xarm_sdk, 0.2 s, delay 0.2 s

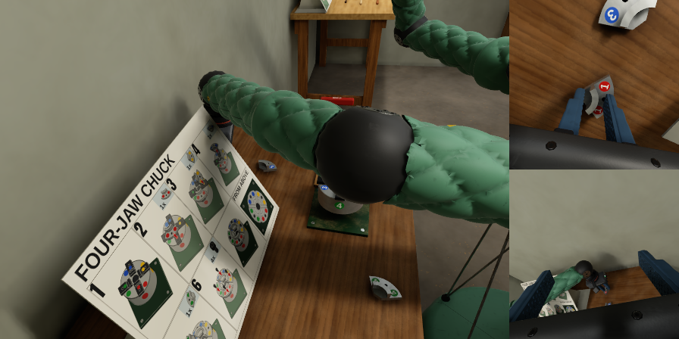R 551 -456 1308, 94 16 -29, 4 -93 -37, 110. L 841 -238 846, 0 0 -100, 1 100 0, 26. Camera 712 543 1416, 6 -79 -61, -100 -2 -8
right.set_servo_cartesian([551.1, -456.5, 1307.5, -128.7, -61.9, -45.1])
right.set_gripper_position(850)
left.set_servo_cartesian([841.2, -237.7, 845.7, 179.9, 0.2, 179.5])
left.set_gripper_position(198)

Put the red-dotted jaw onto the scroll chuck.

right.set_servo_cartesian([551.4, -456.5, 1307.4, -128.7, -61.9, -45.1])
left.set_servo_cartesian([841.5, -238.2, 845.8, 180.1, 0.2, 179.6])
left.set_gripper_position(0)
